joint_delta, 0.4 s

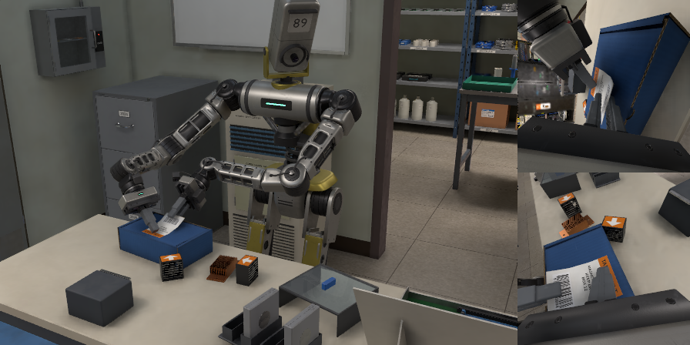R joints 47 27 -33 63 -98 76 -65, 579 -155 91, 18 69 -70, 97 -25 1, 0. L joints 47 -10 -81 77 -13 -82 -10, 497 -147 100, 86 -7 -50, -50 4 -87, 10. Torso joints 457. Base. Camera 1736 913 791, -81 -49 -32, -51 86 -1

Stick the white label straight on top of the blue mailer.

R501497497492498500498500 L502501503511502491495504
